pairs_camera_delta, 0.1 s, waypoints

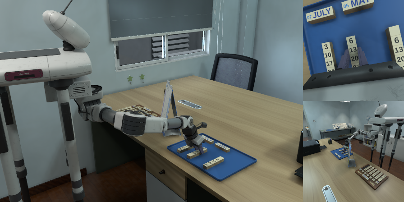R 263 270 1542, 41 73 54, 57 26 -78, 25. Base. Camera 1558, -3 -94 -34

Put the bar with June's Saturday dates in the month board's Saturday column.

position x=+0 y=-13 z=-5 rotation rx=-0.1 ry=+0.0 rz=+0.0 grip=-7 | base forward=+0 left=+0 turn_left=+0.0
